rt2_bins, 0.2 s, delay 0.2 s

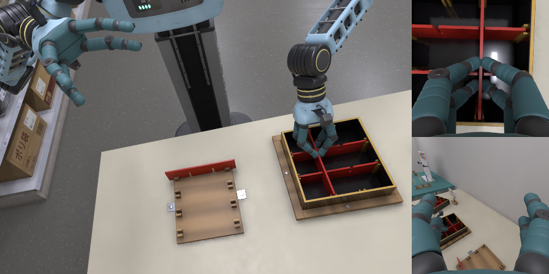R 464 -52 422, 60 80 -7, 80 -60 2, 112, tips 19 -66 131, 19 66 131, -19 66 131, -19 -66 131. L 452 312 48, 47 4 -88, 7 -100 0, 0, tips 19 7 130, 19 -6 130, -19 -7 130, -19 7 131. Camera 819 136 687, -57 -12 -81, 6 98 -18

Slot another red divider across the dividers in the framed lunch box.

0 128 128 128 128 128 128 0 128 128 128 128 128 128 128 128 128 128 128 128 128 127 127 128 130 128 255 128 128 128 128 128 128 128 128 128 128 128 128
